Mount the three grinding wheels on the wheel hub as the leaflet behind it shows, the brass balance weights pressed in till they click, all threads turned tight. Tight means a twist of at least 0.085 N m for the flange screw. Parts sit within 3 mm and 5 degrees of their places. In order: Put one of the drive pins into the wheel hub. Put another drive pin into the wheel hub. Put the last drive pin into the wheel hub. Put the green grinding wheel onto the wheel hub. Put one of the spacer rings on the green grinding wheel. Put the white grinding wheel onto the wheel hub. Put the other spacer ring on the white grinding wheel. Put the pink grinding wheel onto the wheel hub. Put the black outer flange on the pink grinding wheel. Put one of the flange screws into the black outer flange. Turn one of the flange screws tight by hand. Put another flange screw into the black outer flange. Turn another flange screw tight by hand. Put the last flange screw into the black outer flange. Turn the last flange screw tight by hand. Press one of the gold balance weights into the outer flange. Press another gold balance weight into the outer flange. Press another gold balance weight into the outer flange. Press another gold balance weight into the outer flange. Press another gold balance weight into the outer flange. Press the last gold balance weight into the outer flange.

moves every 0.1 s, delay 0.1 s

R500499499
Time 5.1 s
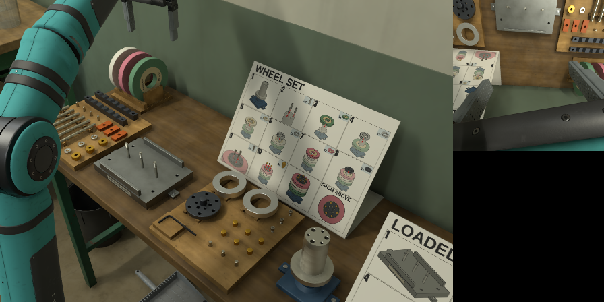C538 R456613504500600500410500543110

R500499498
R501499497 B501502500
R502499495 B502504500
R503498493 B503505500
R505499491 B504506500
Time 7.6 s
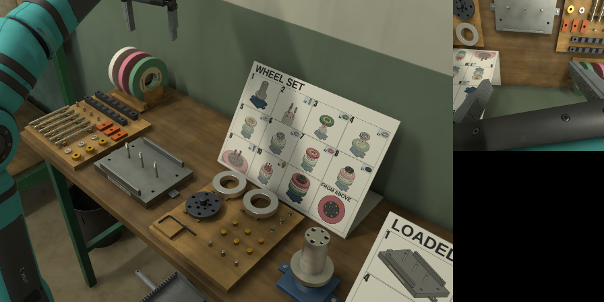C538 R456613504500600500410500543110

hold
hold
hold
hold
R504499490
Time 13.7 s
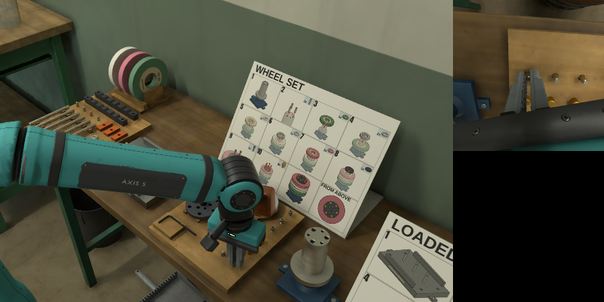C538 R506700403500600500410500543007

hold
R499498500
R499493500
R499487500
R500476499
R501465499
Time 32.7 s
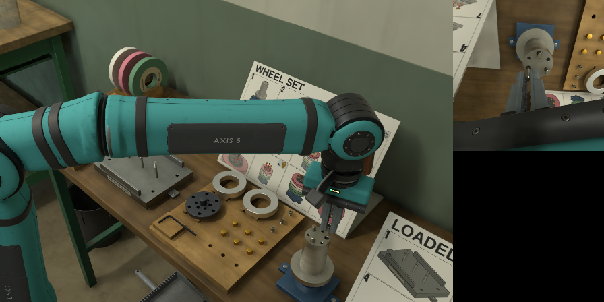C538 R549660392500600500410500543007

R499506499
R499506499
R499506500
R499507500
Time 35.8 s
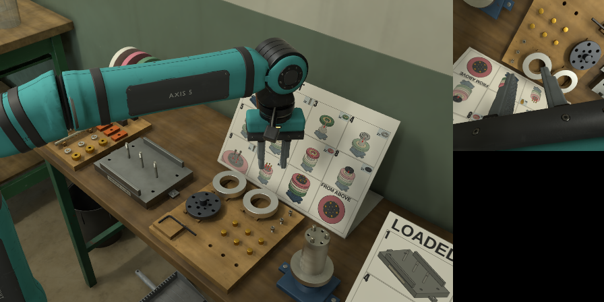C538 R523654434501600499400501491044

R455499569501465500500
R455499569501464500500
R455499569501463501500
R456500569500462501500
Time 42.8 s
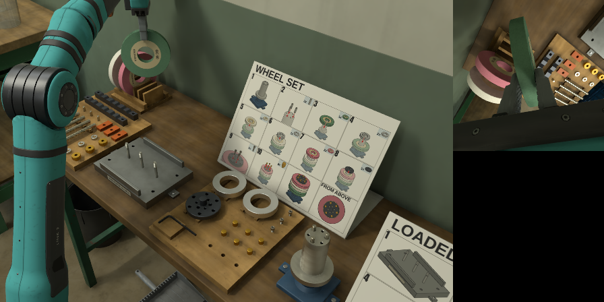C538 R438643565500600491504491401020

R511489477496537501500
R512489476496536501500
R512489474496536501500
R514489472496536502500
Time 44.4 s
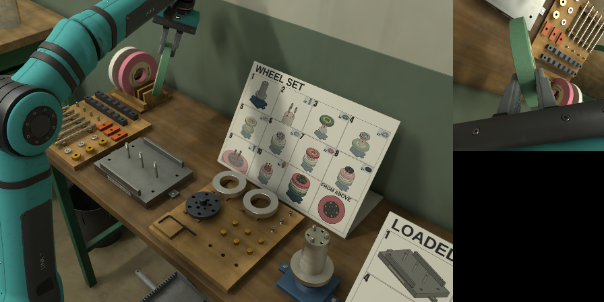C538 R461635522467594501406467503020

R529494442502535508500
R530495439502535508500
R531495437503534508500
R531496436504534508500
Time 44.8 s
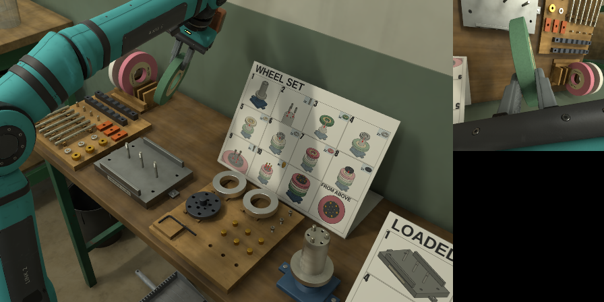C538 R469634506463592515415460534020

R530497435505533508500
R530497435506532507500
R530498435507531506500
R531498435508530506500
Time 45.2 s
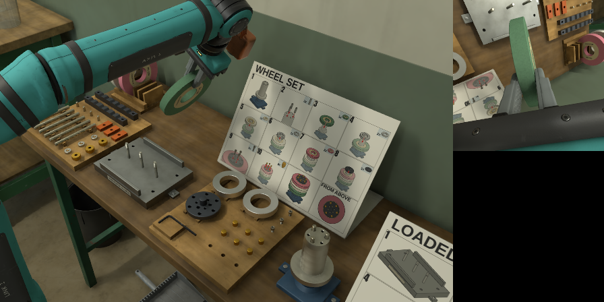C538 R481634484465586536440450562020

R531499435508529506500
R531499435509528505500
R531500435510527505500
R531500434511527504500
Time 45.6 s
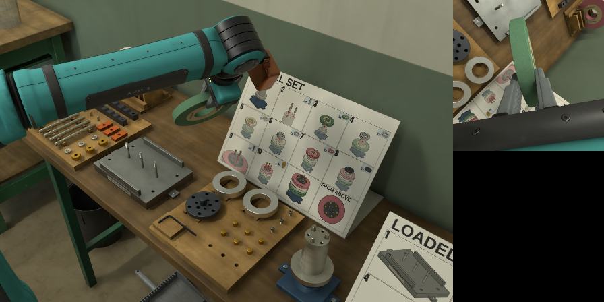C538 R491635463475580554466440573020

R532501434511527503500
R532502434512526502500
R532503434513526501500
R533504434514525501500
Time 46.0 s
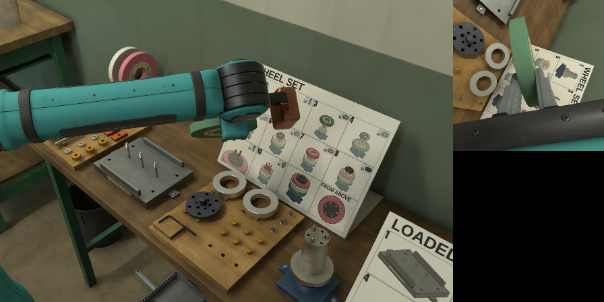C538 R502636442491572569490431571020

R534505434514526500500
R535506434515525499500
R534507435516526497500
R534508436517525495500
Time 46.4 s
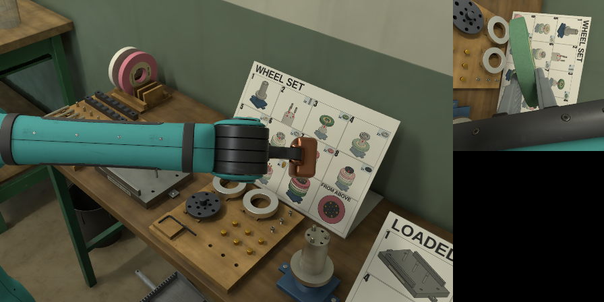C538 R513638422512560579510420560020

R534509438517526494500
R534511440518525493500
R533513443519526491500
R531516448519526488500
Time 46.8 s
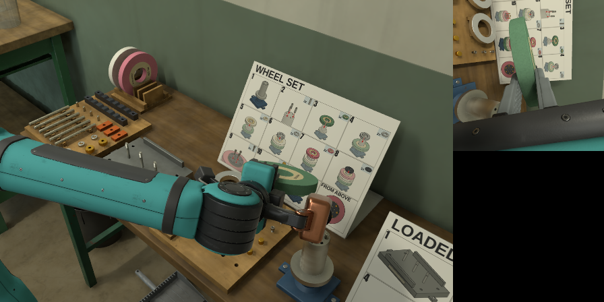C538 R524642402539544581519410539020

R528518455519527486500
R523520465519526485500
R517521476518525484500
R511522485515522485500
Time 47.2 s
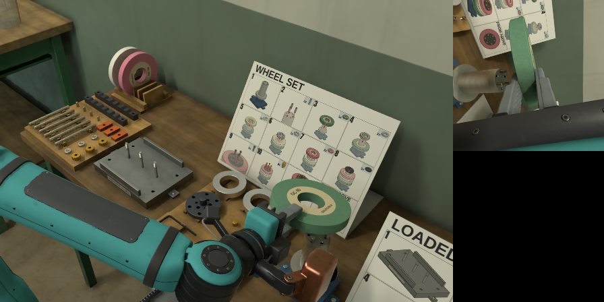C538 R533648388566519572513402514020

R506521493511517487500
R502520497507511491500
R500519500
R499515501502502497500
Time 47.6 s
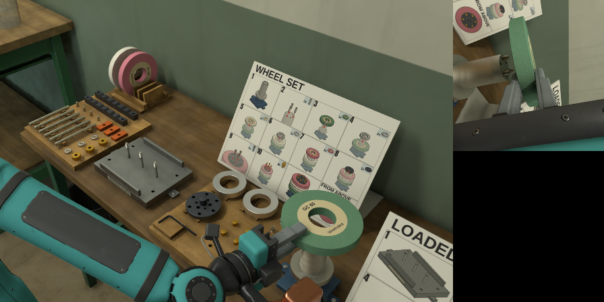C538 R536655385580503559502400501020

hold
hold
R499498500
hold
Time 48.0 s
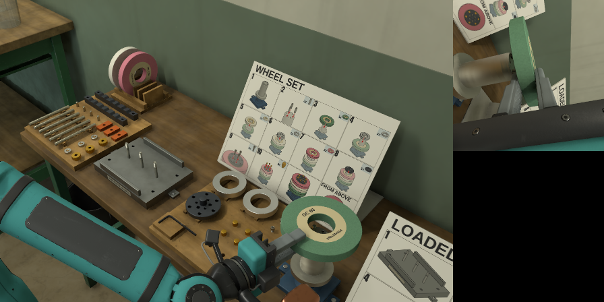C538 R536659386581502559502400501020

hold
R498498500
R498500500
R497502500
R497504500
R497504500
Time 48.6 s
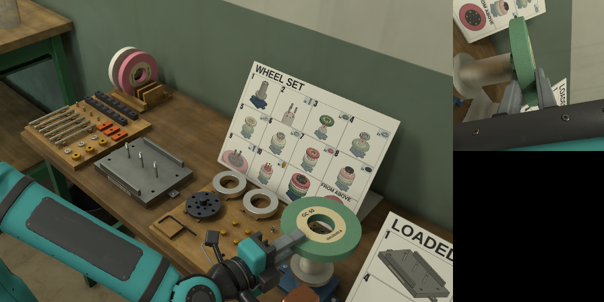C538 R536660386581502559502400501020

R498504500
R499504499502500498500
R499504499502500497500
R499504499
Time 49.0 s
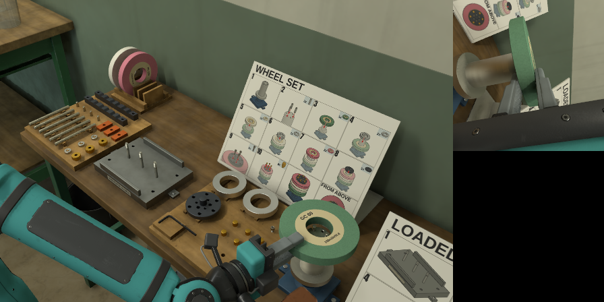C538 R535662386581502559502400501020

R499504500
R498505500
R498505500
R498505499
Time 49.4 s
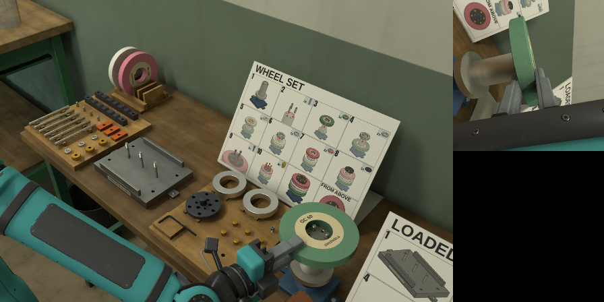C538 R535664386581501559500400500020

R499504499
R499504499
R499504500
R499503500
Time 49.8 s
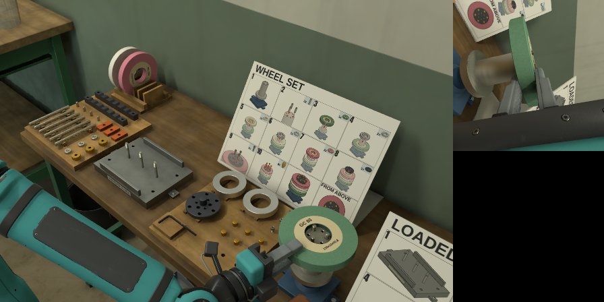C538 R535667386581501559501400500020

hold
hold
hold
hold
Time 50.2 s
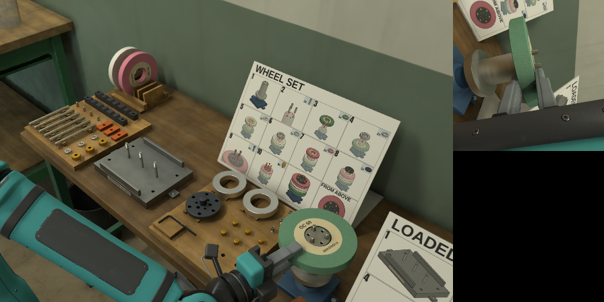C538 R535668386581501559501400500020

hold
hold
R497496500
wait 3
R498503500
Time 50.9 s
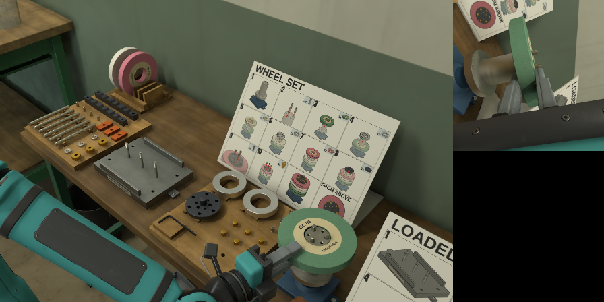C538 R535668386581501559501400500020

R498510500
R498519500
R498525500
R498529500
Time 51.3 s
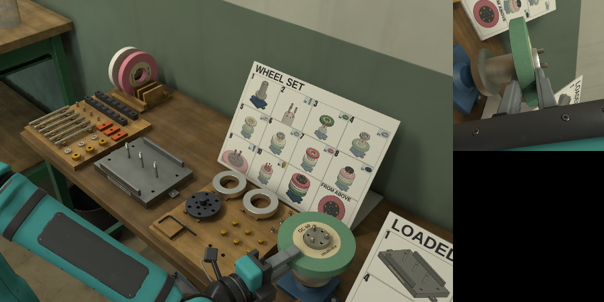C538 R535672386581500558500400500020

R498530500
R498528500
R498524500
R498516500
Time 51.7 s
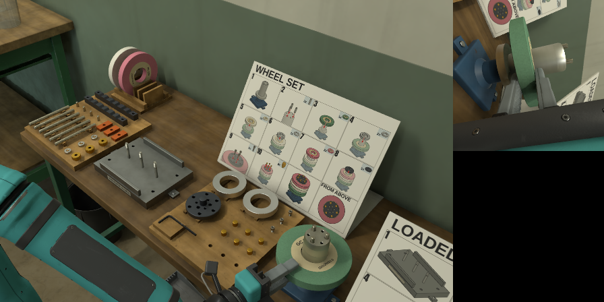C538 R535682386581500559500400500020

R498510499
hold
hold
hold
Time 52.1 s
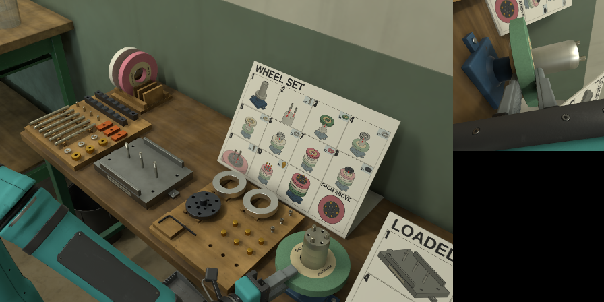C538 R535686386581500559500400500020

R499498500
R499498500501500498500
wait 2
R499499499500500500510
R499499499500500500505
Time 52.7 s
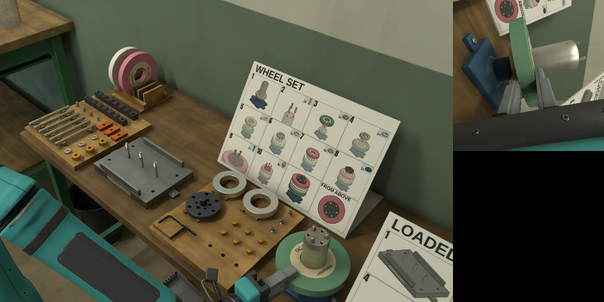C538 R535686386581499558499400500022

hold
R498499500500500500500
R497499500
R493499497
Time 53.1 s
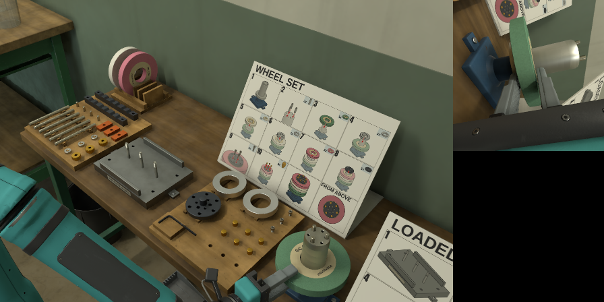C538 R535686386581500558500400500025

R487499492
R480499486
R474498482500500501500
R477490486497500504500
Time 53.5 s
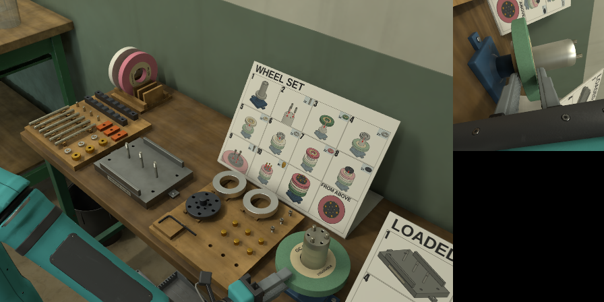C538 R531686384581500558500400500025

R484479494494500508500
R492469510489499515500
R496464524484499522540
R497467533481499526540
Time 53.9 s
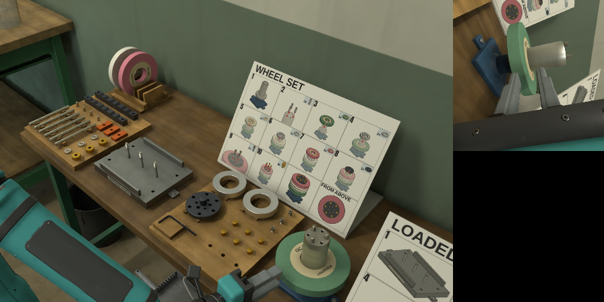C538 R526680383580512559510401507026

R497474536479500527540
R497482536480500526540
R497489535480500525529
R497493535480500525500
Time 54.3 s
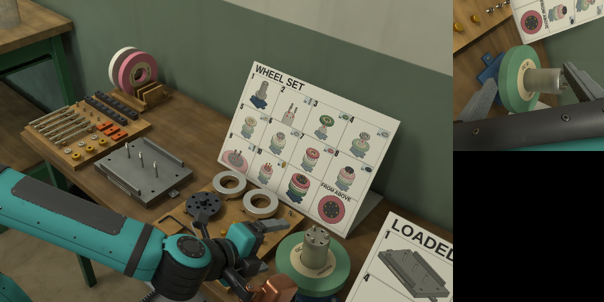C538 R525673395570547553538412528104

R496496536480499526500
R495498539478499529500
R494500543476499531500
R494501546474500533500
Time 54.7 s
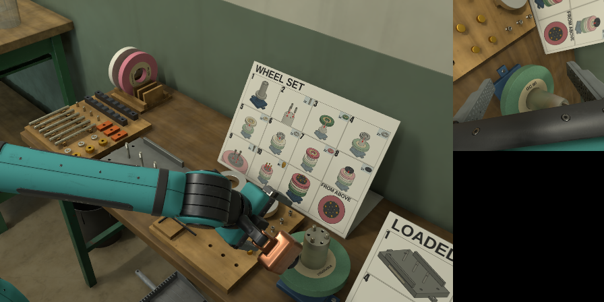C538 R524672406555572542558431544104

R493503550474500534500
R493505555474499534500
R493509560476499532500
R494515563481498525500
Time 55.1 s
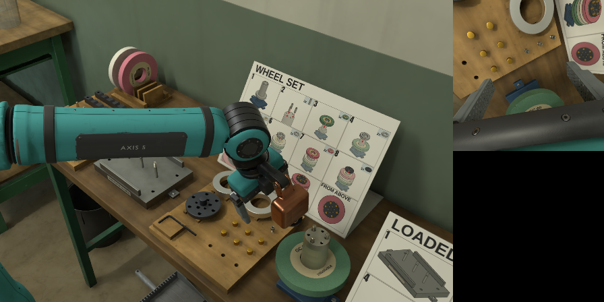C538 R522673424520597515577475559104

R495523562487498518500
R496534552
R496541539
R497540522
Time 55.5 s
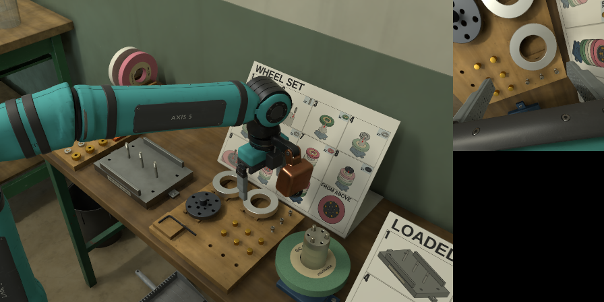C538 R522680443501600500578499562104

R498532510
R498518503500500501500
hold
hold
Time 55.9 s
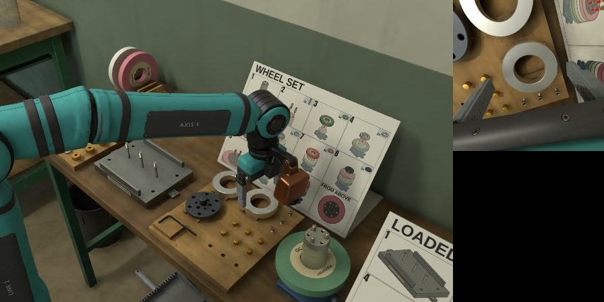C538 R521691447500600500578500562104

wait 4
R499500499
hold
hold
hold
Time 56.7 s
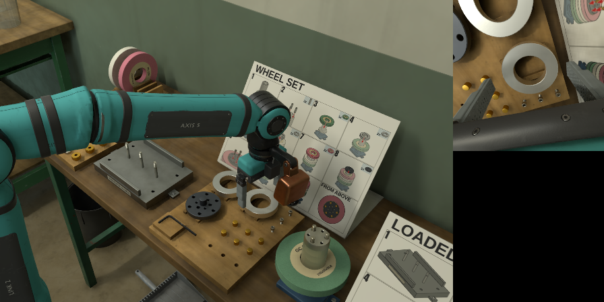C538 R521691447499600500578501562104

R499503500
R500507500
R500513500
R500516499
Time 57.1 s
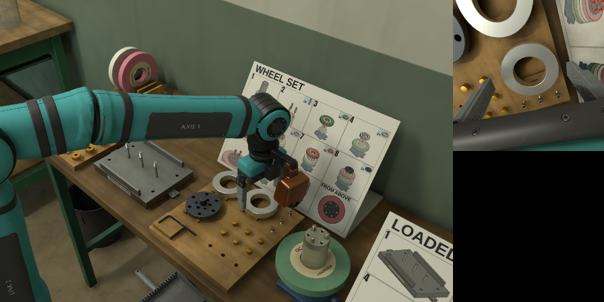C538 R521693447499600500578501562104

R500515499
R499512499
R499507500
hold
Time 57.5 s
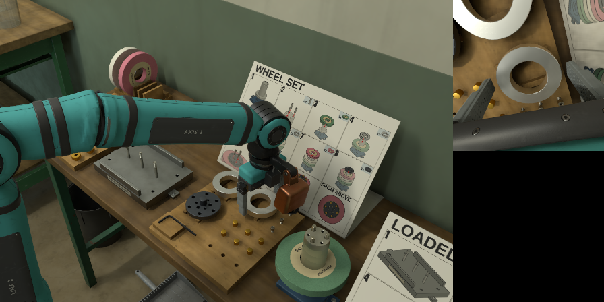C538 R522698446499600500578501562104

hold
hold
hold
R499498499500500500460
R499498499500500500460
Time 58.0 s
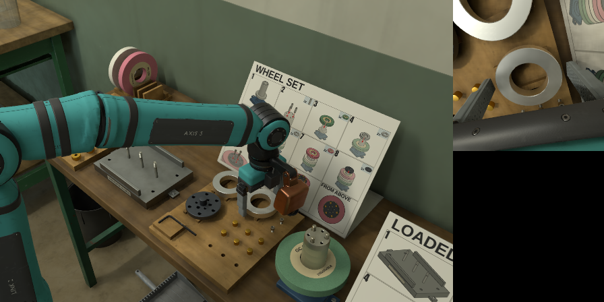C538 R522698447500600500578501562104

R499498499500500500460
R499499500500500500490
R499495500500500500490
R499490500500499500490
R499477498500494499500
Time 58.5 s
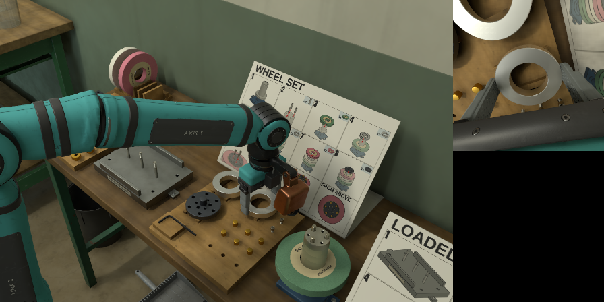C538 R522698446499600500578501562086

R500462496501486499500
R502448492501476499500
R504441487500468500500
R507442481500462500500
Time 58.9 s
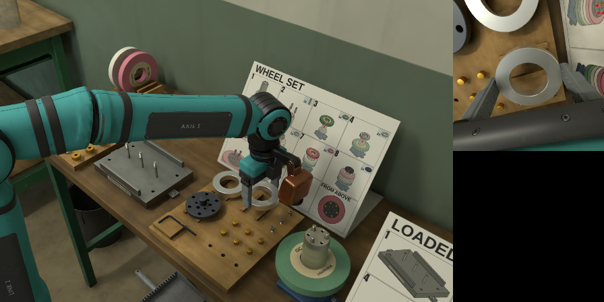C538 R522689446500600500570500571086

R510447475500459500500
R512454469500458500500
R513460466500457500500
R515467462500457500500
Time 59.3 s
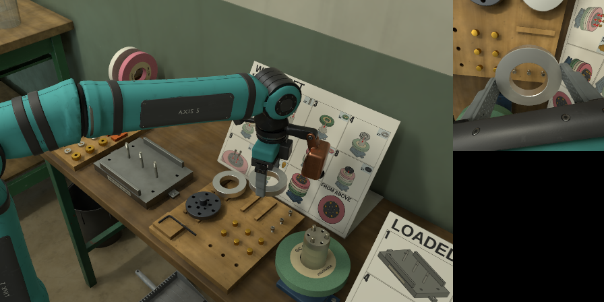C538 R525672439500600500533500594086

R516472460500457499500
R517477458500457499500
R517481456500457499500
R518485453499457500500
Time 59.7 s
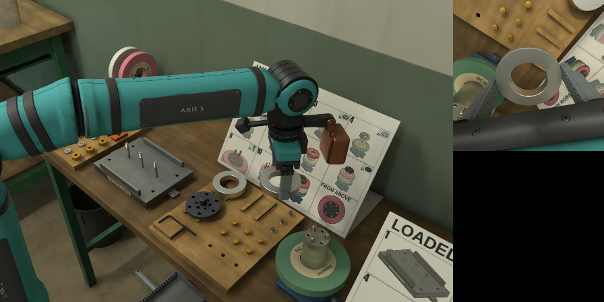C538 R530663427500600500486500599086

R520488451499457500500
R521490447500457500500
R523493444500458500500
R522495444500463500500
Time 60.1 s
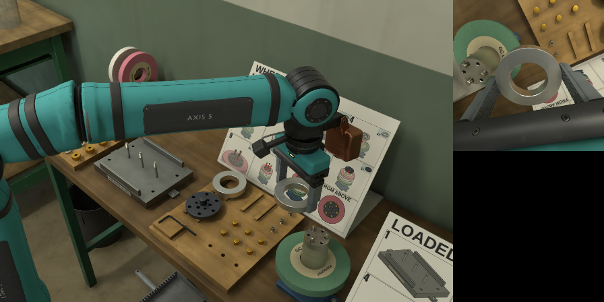C538 R537659412500600500442500581086

R520498450500470499500
R515502463499480499500
R508505478
R503506490499496500500
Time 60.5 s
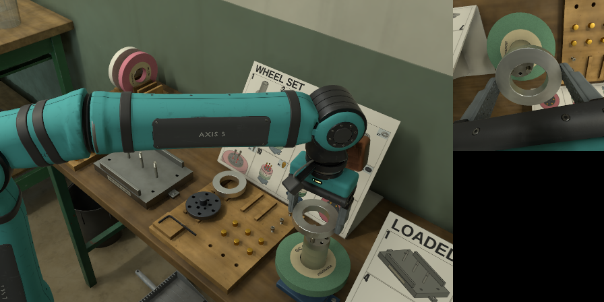C538 R543658397500600501418499557086

R500505497
hold
hold
R498498500
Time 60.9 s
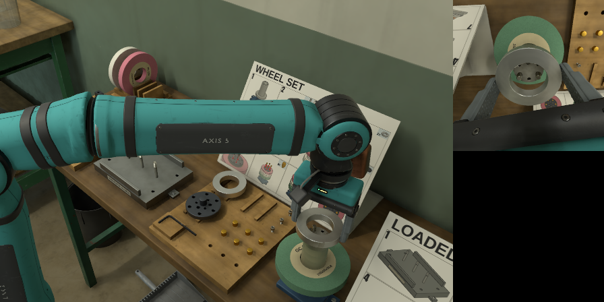C538 R545661393500600500415500552086

hold
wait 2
R499502499
R499505499500500499500
R499509499
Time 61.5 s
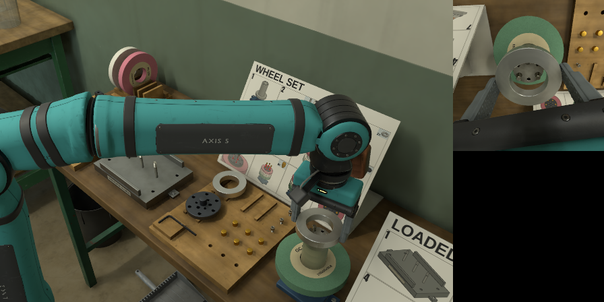C538 R545661393500600500415500552086

R498511499
R498512499
R498513499
R499517499
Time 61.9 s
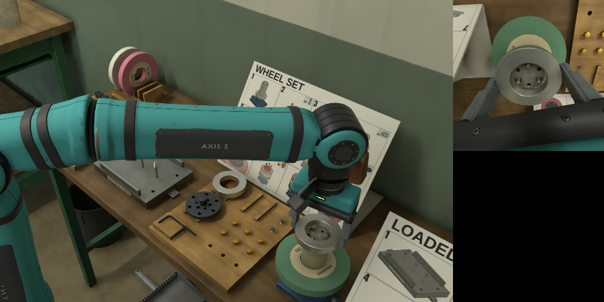C538 R545665393501600500415501552086

R499523500
R499528500
R499531500
R499529500
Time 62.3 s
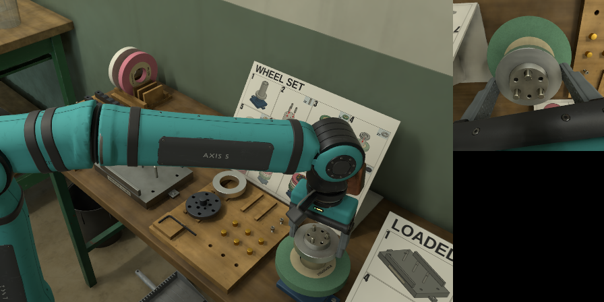C538 R545673393501600500415501552086

R499526499
R498518499
R498512499
hold
